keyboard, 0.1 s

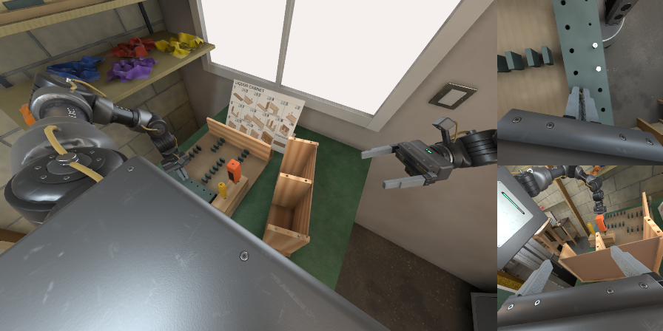R 339 366 244, -94 34 -2, 8 27 96, 110. L -314 700 415, 17 95 -25, -81 -1 -58, 6. Base. Head 34 55. Camera 762, 0 82 57, 100 0 0

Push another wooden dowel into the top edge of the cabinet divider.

L> r1 x6
